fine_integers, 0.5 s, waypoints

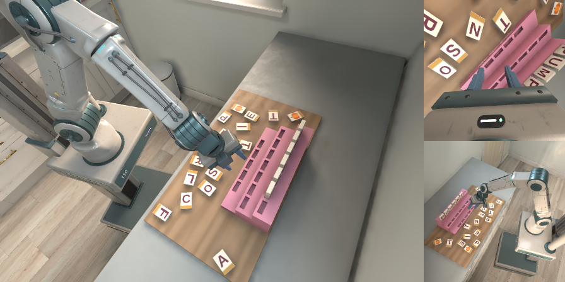R 575 27 116, 38 22 -90, 68 60 43, 47. Base. Camera 669 -281 718, -26 50 -83, 95 30 -11
57532,2696,11593,11891,25711,5331,4672,0,0,0

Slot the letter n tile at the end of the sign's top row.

52555,6950,6429,20801,27520,7024,4672,3,1,-2
